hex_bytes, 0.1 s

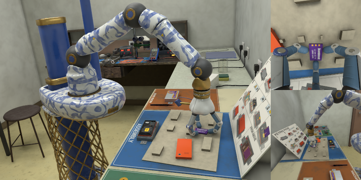R 212 470 801, 0 100 0, 84 0 54, 45, tips 0 -30 132, 27 15 132, -26 15 132. Base. Camera 474, -3 32 95, 100 10 0

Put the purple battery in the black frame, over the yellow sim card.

800800800800800800B698008138007E67F380081B7F47FF800800800
